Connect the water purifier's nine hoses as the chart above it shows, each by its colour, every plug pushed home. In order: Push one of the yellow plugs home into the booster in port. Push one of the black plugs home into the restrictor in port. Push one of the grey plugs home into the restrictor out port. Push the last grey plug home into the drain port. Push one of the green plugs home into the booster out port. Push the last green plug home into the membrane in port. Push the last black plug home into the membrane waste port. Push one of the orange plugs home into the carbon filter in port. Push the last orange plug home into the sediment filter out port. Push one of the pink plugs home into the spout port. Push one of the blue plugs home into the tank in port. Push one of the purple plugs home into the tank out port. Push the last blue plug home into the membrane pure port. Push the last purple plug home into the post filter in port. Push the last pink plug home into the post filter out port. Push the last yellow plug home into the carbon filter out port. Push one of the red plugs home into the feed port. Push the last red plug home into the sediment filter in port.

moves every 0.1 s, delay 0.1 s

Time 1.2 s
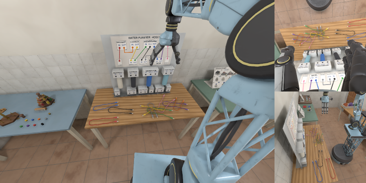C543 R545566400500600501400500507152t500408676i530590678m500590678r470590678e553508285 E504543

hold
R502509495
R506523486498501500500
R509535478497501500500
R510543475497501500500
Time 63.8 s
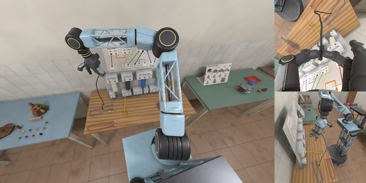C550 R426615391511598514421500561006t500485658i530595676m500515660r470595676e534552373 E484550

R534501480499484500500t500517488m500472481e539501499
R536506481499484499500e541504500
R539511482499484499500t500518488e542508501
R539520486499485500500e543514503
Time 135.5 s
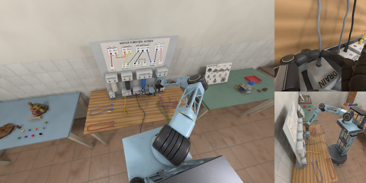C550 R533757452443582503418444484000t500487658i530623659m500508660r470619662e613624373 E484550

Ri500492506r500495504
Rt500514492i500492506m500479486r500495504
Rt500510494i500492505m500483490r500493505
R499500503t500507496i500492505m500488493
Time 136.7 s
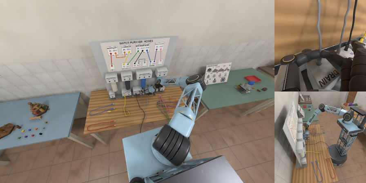C550 R532757455443582503419444483000t500488657i530599675m500507659r470603673e611626375 E484550

Ri500497501
Rm500474482r500503498
R499498509t500510493i500505497m500483488r500509494
R499498505t500497498i500519489m500501497r500515489
R500499502t500488501i500521488m500514501r500520485
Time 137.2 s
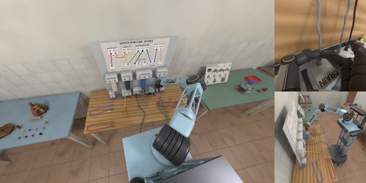C550 R532757455443582504419444483000t500488657i530596675m500507659r470603673e612626374 E484550

R502497498t500487502i500516489m500517502r500517486
R507490492499500500500t500488502i500514489m500515502
R513480486498500500500t500494501m500507501r500508493
R519466482497502501500t500498500m500501500r500508493
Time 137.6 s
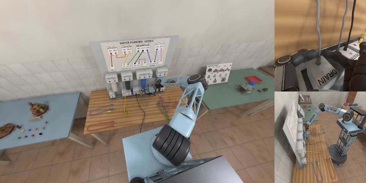C550 R533756453443582504418444484018t500478658i530616664m500520660r470619662e614623372 E484550

R520454481495503501500r500505496
R519447480493504502500r500502498
R516443479492505502500
R516442478493506502500m500499500
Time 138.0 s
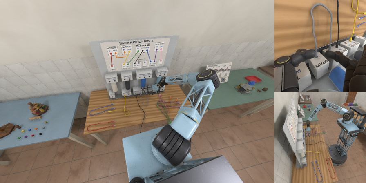C550 R541737444442582502419442491025t500475658i530625657m500523660r470624657e621607364 E484550

R516442478494507501500
R516442476494508501500
R515442475496509500500e510451462
R515444473498510498500e516457453
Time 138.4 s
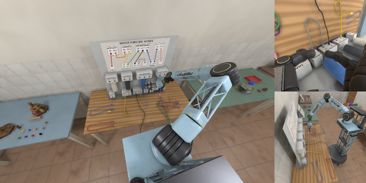C550 R548712434441581502419441506024t500475658i530625657m500523660r470624657e626585351 E484550

R515444471499512497500e519463446
R515446469500514495500e516462441
R513447468501515492500e508458439
R511451468503515490500e496453442
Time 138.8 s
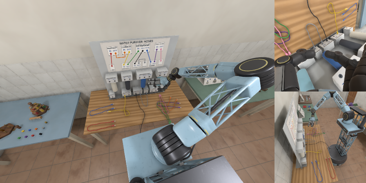C550 R554691424446583510419445519024t500475658i530625657m500522660r470624657e632565328 E484550

R511456469503515489500e484449446
R511462471503514489500e476450452
R510467473503513489500e469452457
R509470475503513489500e464455461
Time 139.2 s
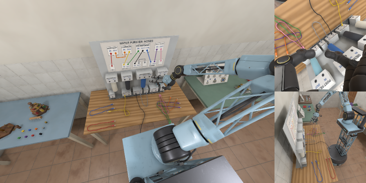C550 R560669408466591526418458539024t500475658i530625657m500522660r470625657e626543304 E484550

R508473475502513488500e459458465
R509476476502512488500e455460468
R510478478502512488500e451463471
R511479478502512488500e451468472
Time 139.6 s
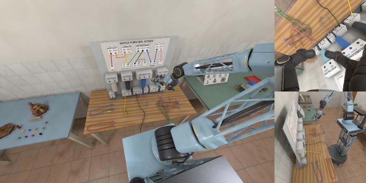C550 R564658399486593534420469552024t500475658i530625657m500522660r470625657e607523288 E484550

R511484480502512488500e454474479
R513492483501513490500e464482488
R514497486500513491500e490495494
R515498487500513491500e518508497
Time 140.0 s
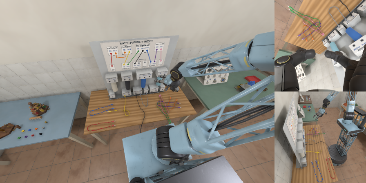C550 R570650389511592537428482567024t500475658i530625657m500522660r470625657e588512279 E484550

R516499489501513492500e516507502
R516510494501514495500e501501514
R514522500501515498500e507506527
R515528503501515500500e525517532
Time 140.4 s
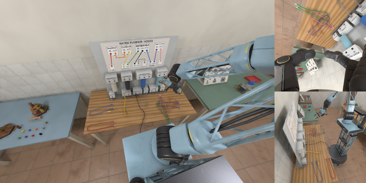C550 R576650384526590535440487579024t500475658i530625657m500522660r470625657e591514280 E484550

R517530503501516501500e535524534
R514533502502517502500e530524538
R508536504502517502500e523523540
R507539504502517502500e521526541
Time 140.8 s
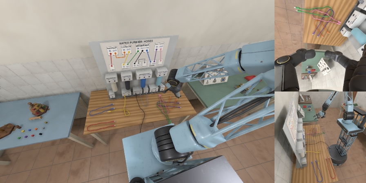C550 R583664385534590529464484592024t500475658i530625657m500522660r470625657e604523294 E484550

R509544503503520502500e524533545
R509549501503524502500e527541550
R507553500503527502500e526547552
R505555499503528502500e523551552
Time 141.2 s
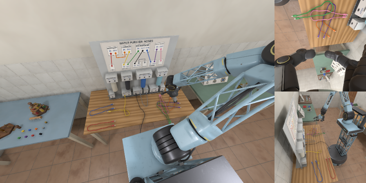C550 R588682386538590521494479598024t500475658i530625657m500522660r470625657e615537313 E484550

R504556498503529501500e520554550
R504557496503531501500e518557545
R504558495502532501500e516559539
R504559493501533502500e509553536
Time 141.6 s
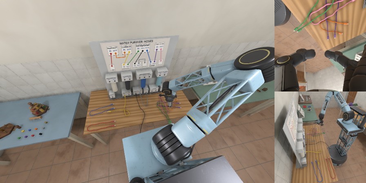C550 R590704385542590509532475591024t500475658i530625657m500522660r470625657e625560333 E484550

R505559491500534502500e509551529
R506557488499534504500e517553514
R507556485499534507500e526554498
R509553482499533510500e532551483
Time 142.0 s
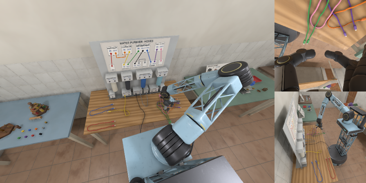C550 R593732381537592486578477558024t500475658i530625657m500522660r470625657e631584345 E484550

R509550481499529512500e533547474
R506541487500519510500e525538477
R503531493501510506500e514528487
R501517497e505515496
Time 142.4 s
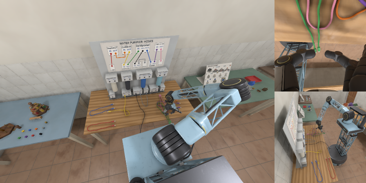C550 R596754374514595474597491521024t500475658i530625657m500522660r470625657e643605337 E484550

R500505499e502505498
R500500500
R500500500500500500500
hold
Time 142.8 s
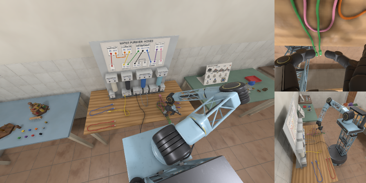C550 R596759373511596474598493517024t500475658i530625657m500522660r470625657e645609336 E484550

R499500501t500501500m500498500
R498507506500497500500t500505500m500495500
R497515513500494500500
R497518514500494500500t500500499m500499500
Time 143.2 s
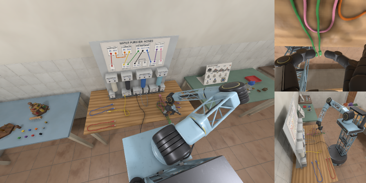C550 R596760374512596474598493519022t500476658i530625657m500521660r470625657e644610337 E484550

R498516510500495500500t500503498i500498502m500495497r500498502e496515509
R499515504t500499500i500501500m500499500r500500499
R500515501m500499500r500500499
R501509501t500503499i500498502m500495498r500498502
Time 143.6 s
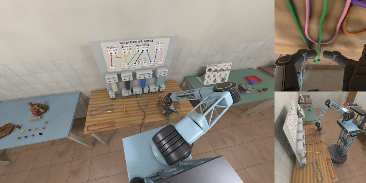C550 R595767379513596474596494526014t500479657i530624657m500516659r470624658e642616342 E484550

R500503500t500501500i500499500m500501500r500501499
Rt500501500m500498499
Rt500501501i500502498m500503502
Ri500505496r500505496
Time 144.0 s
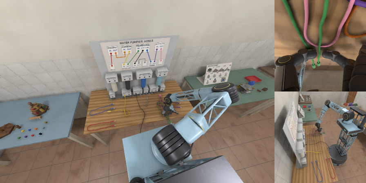C550 R595769379513596475596494526013t500479657i530621660m500515659r470622659e642617343 E484550

Ri500504496m500500501r500505496
Rt500505501i500503497m500496501
Rm500495500
Rt500500501m500495500
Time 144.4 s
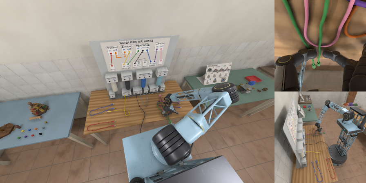C550 R595769379513596475596494526014t500479657i530624658m500516660r470624658e642617343 E484550

Rm500495500
R501502500t500498500m500495500
Rm500495500
Rm500495500
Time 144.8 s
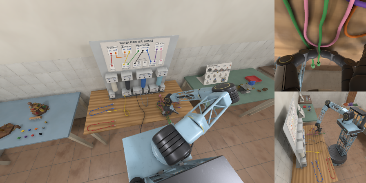C550 R595769379513596475596494526005t500481657i530624657m500510660r470625657e642617342 E484550

Rm500495500
Rt500504499i500499501m500495497r500499500
Rt500511496i500494505m500485490r500496503
Rt500518491i500493506m500477481r500493506
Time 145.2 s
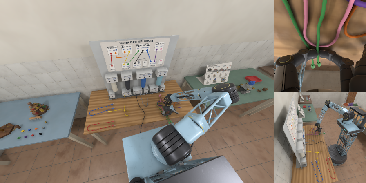C550 R595769379513596475596494526001t500481657i530624657m500505660r470624657e642617343 E484550

Rt500519490i500492506m500474479r500492506
Ri500492506r500492506
Ri500492506r500492506
Ri500492506m500473479r500492505
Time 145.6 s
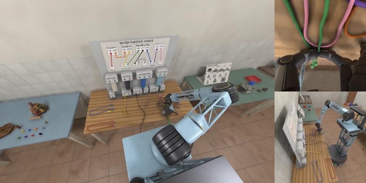C550 R595769379513596475596493526000t500484656i530618663m500505660r470615664e642617343 E484550

Rt500518490i500492505r500492505
R500500499i500492505m500472478r500492505
R500493500i500492505r500492505
R500485500500499501500t500519489i500492505r500492505
